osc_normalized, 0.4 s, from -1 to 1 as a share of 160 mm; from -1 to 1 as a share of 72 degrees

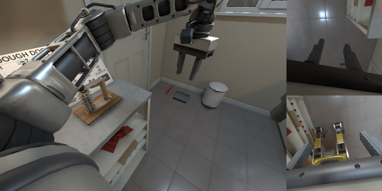R 320 -120 288, 0 0 -100, 0 -100 0, 110. L 482 124 226, 0 0 -100, 27 96 0, 44. Base. Head 35 40. Camera 110 49 414, 63 44 -64, 57 -82 0

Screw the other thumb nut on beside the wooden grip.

[0.000, 0.000, 0.000, 0.000, 0.000, 0.000, -1.00, 0.000, 0.000, 0.000, 0.000, 0.000, 0.000, 0.20, 0.000, 0.000, 0.178, 0.000, 0.000]
